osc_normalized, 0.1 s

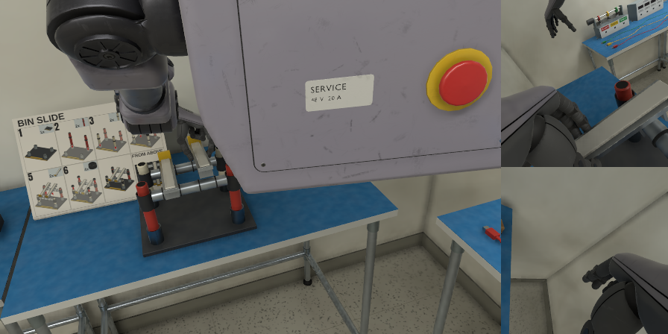R 606 -246 1099, -6 -19 -98, 86 -50 4, 96, tips 15 -12 123, 26 105 124, 5 106 125, -16 106 122, -40 102 103. L 572 242 1034, -22 -6 -97, -21 98 -2, 30, tips 15 -24 124, 22 -69 125, 5 -69 125, -12 -43 56, -28 -39 51. Base. Camera -366 105 1558, 85 1 -53, -5 -99 -9

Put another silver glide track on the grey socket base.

[0.000, 0.000, 0.000, 0.000, 0.000, 0.000, -1.00, 0.000, 0.000, 0.000, 0.000, 0.000, 0.000, 0.000, 0.000, 0.000, 0.000, 0.000, 0.000, 0.000, 0.000, 0.000, -0.008, -0.001, -0.024, 0.000, 0.000, 0.000, 0.67, 0.000, 0.000, 0.000, 0.000, 0.000, 0.000, 0.000, 0.000, 0.000, 0.000, 0.000, 0.000, 0.000, 0.000, 0.000, 0.000, 0.000, 0.000]
